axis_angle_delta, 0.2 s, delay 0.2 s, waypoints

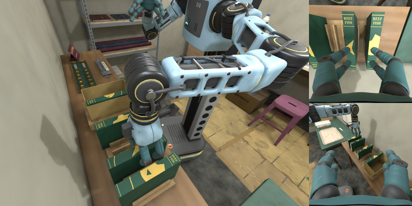R 363 55 422, 27 86 -43, 95 -30 1, 112, tips 19 -66 131, 19 66 131, -19 66 131, -19 -66 131. L 459 527 206, 0 0 -100, -29 96 0, 45, tips 19 31 131, 19 -31 131, -19 -31 131, -19 31 131. Base. Camera 498 721 556, -21 -71 -68, -97 23 6

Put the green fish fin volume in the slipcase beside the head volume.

right position: 0.0 -0.1 0.0; rotation: 0.64 -0.75 -0.19 0.1
left position: -1.3 4.1 -5.0; rotation: 0.94 0.34 0.09 1.3; gripper: 4.6; thumb: 0.0 0.1 -0.1; index: 0.0 -0.1 0.0; middle: 0.0 0.0 0.0; ring: 0.0 0.1 0.0
base: 0.0 0.0 0.0
